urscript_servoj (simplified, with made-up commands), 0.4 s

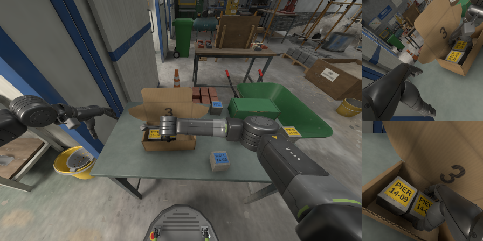R joints 74 8 -92 91 35 -81 85, 490 68 61, 0 0 -100, 100 4 0, 69, tips 15 7 124, 21 90 125, 5 90 125, -13 90 121, -29 86 109. L joints 61 84 -59 118 79 -50 12, 440 334 192, 8 -4 -100, -91 41 -9, 96, tips 15 12 123, 21 -104 125, 4 -107 126, -13 -107 122, -28 -105 102. Torso joints 290. Base. Head 0 45. Camera 94 3 600, 68 0 -73, 0 -100 0
right: servoj([1.2873, 0.1427, -1.5971, 1.5815, 0.6040, -1.4223, 1.4921])
right: rq_move(72)
right: set_thumb([0.015, 0.007, 0.124])
right: set_index([0.021, 0.090, 0.125])
right: set_middle([0.005, 0.090, 0.125])
right: set_ring([-0.013, 0.090, 0.121])
right: set_little([-0.029, 0.086, 0.109])
left: servoj([1.0688, 1.4643, -1.0280, 2.0669, 1.3850, -0.8739, 0.2055])
left: rq_move(0)
left: set_thumb([0.015, 0.012, 0.123])
left: set_index([0.021, -0.104, 0.125])
left: set_middle([0.004, -0.107, 0.126])
left: set_ring([-0.013, -0.107, 0.122])
left: set_little([-0.028, -0.105, 0.102])
set_torso([0.290])
set_base([0.000, 0.000, 0.0000])
set_head([0.0002, 0.7770])

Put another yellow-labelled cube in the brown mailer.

right: servoj([1.2866, 0.1389, -1.5983, 1.5775, 0.6043, -1.4232, 1.4919])
right: rq_move(23)
right: set_thumb([0.015, -0.006, 0.123])
right: set_index([0.021, 0.100, 0.125])
right: set_middle([0.004, 0.100, 0.125])
right: set_ring([-0.013, 0.101, 0.122])
right: set_little([-0.028, 0.095, 0.107])
left: set_index([0.021, -0.106, 0.125])
left: set_middle([0.004, -0.106, 0.125])
left: set_ring([-0.013, -0.106, 0.122])
left: set_little([-0.028, -0.104, 0.102])
set_base([0.000, 0.000, -0.0001])
